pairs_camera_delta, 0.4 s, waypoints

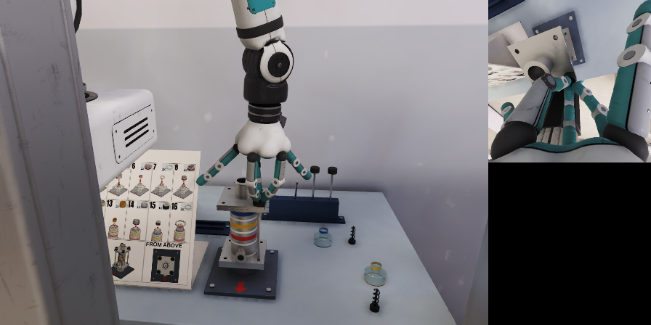R 30 58 727, -4 92 39, 20 39 -90, 5, tips 0 -9 146, 111 -36 130, 7 9 147, -7 8 146, -112 -36 130. Base. Camera 520, -1 -94 -34

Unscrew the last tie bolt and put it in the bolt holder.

position x=-1 y=+6 z=+4 rotation rx=+2.0 ry=-46.6 rz=-19.8 grip=-2 thumb thumb_x=+0 thumb_y=-2 thumb_z=+2 index index_x=+2 index_y=-1 index_z=-1 middle middle_x=-3 middle_y=-3 middle_z=-2 ring ring_x=+3 ring_y=+0 ring_z=+0 little little_x=-1 little_y=-1 little_z=-1 | base forward=+0 left=+0 turn_left=+0.0
